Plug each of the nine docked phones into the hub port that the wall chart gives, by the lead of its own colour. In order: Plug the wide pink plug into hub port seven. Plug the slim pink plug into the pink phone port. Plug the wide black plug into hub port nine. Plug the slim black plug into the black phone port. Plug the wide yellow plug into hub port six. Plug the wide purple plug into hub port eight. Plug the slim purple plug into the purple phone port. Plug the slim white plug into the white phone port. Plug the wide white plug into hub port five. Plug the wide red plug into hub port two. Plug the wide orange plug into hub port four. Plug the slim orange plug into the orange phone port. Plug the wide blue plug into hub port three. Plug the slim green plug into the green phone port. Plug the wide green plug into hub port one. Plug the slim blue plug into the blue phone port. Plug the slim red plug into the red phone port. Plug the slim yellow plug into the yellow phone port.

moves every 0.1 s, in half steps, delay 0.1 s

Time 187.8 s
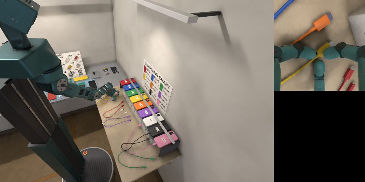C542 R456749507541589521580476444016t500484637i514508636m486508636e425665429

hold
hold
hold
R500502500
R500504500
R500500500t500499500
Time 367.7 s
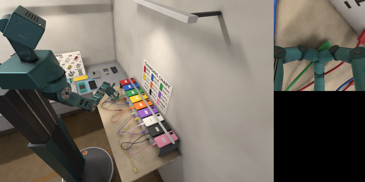C542 R458745500547588505553477419000t500491636i505503634m491505636e419686420

R519488520502472492500
R525494527501472494500
R524498524500474496500
R521500521502478496500
R517500515501488498500
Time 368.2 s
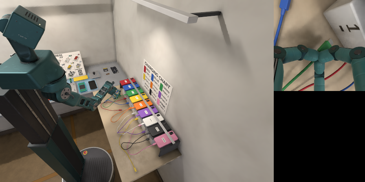C542 R463742506549585519570474434000t500490636i505503634m491505636e423684422

R516500509501496498500
R509500504
hold
hold
R500500500
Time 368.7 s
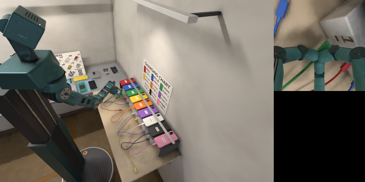C542 R466742508549584522574473438000t500490636i505503634m491505636e425682424

hold
R502502501503502495500
R502502501505506489500
R503502499508508486500
R503502499508508486500
R505500503
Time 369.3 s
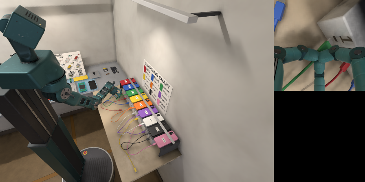C542 R467743509555580523570471434000t500490636i505503634m491505636e423684423

R507500503
R513500506
R515500507
R515498507
R516498508t500512491i487492489m516491486
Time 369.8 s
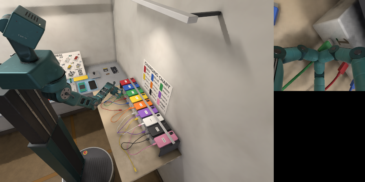C542 R469743510558578523567470433000t500490636i505503634m491505636e423683423

R520498509t500513490i485492487m518490484
R522498510t500515489i484491485m519489482
hold
hold
R509498504
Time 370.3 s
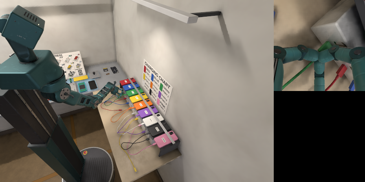C542 R470743510558578523568470433000t500490636i505503634m491505636e424682425

R504498502
R502498501
R500500500
hold
R501500498
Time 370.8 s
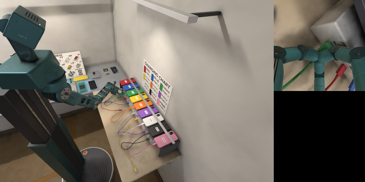C542 R470743510558578523567470433000t500491636i505503634m491505636e424682424

Rt500512491i487493489m516491486
Rt500511492i488493490m515492488
R500500500m514492488
Rt500507495i493496494m510494492
Rt500499498i502501499m502499497
Rt500494500i508505502m496503500
Rt500493500m494503500
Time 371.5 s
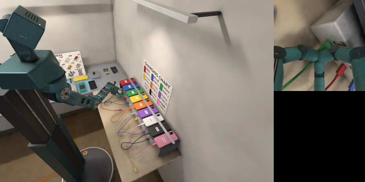C542 R470743510558578523567470433002t500490636i506503634m491505636e424683424

Rm494504501
Rt500498501i503502501m497502501
hold
R498498499
R493494497
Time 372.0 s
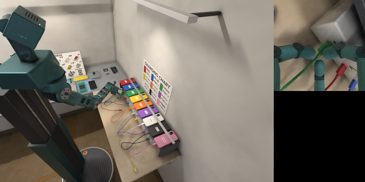C542 R470742510558578523567470433016t500484637i513508637m486508637e424683424

R484486491
R474480486500496500500
R466476487497492501500
R468480498495484506500
R473486516493474510500
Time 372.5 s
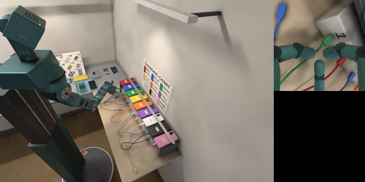C542 R464738508557578525571470436016t500484637i514508637m486508637e421686420

R478496534491470511500
R480502544491470511500
R478508543491470511500
R477512540493468510500
R478514534493472510500
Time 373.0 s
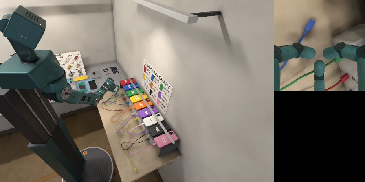C542 R457738518540586532588473461016t500484637i514508637m486508637e425679429

R481516527494478508500
R486514520495484506500
R491508511497488505500
R496502505
hold
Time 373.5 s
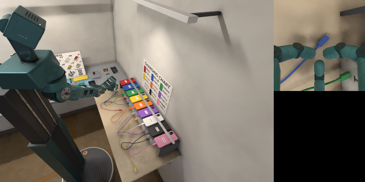C542 R453742523530589534595477477016t500484637i514508637m486508637e429666440

hold
hold
hold
hold
Re498520495
R500498500e495534491
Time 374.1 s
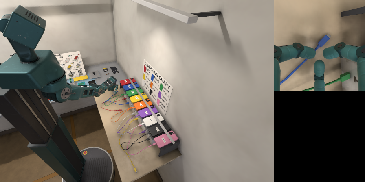C542 R453742523529589535595478477016t500484637i514508637m486508637e430666441

Re496542489
Re495544491
Re497546492
Re498546495
Re497544497
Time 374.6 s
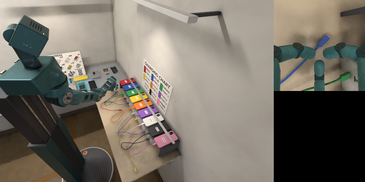C542 R453742523529589535595478477016t500484637i514508637m486508637e429677438

Re499540497
R500500500e500534500
Re500530500
Re500522500
R500500500
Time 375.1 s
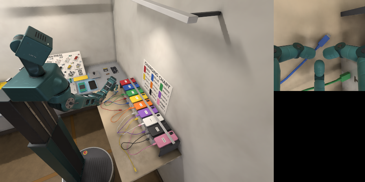C542 R453742523529589535595478477016t500484637i514508637m486508637e429687438

Re500506500
hold
hold
hold
hold
R502504501500492500500
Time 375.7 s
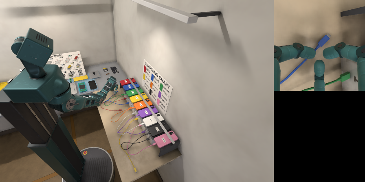C542 R453742523529589535595478477016t500484637i514508637m486508637e429689438

R504506502500486500500
R507508503500482500500
R508512506500480500500
R509518509501484498500
R510522511502490496500
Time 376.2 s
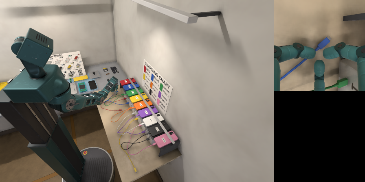C542 R454744524525589538597477489016t500484637i514508637m486508637e431686440

R507522510
R503518508
R500514504
R501508503499500502500
hold
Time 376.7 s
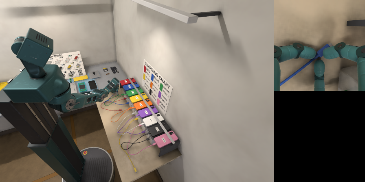C542 R455749527525588540597476494016t500484637i514508637m486508637e433681443

R501502498499500502500
hold
R500502500
hold
Rm500500499
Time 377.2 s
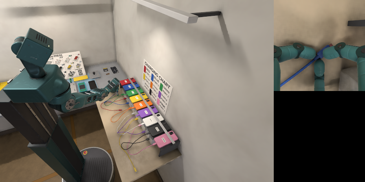C542 R455749527523589539597477494016t500484637i514508637m486508637e434680444

Rt500504500i497498500m503498500
Rt500506500i495497500m504497500
R500502500
R500502500t500503498i496497497m504498497
R500504500t500507495i490494492m510494492
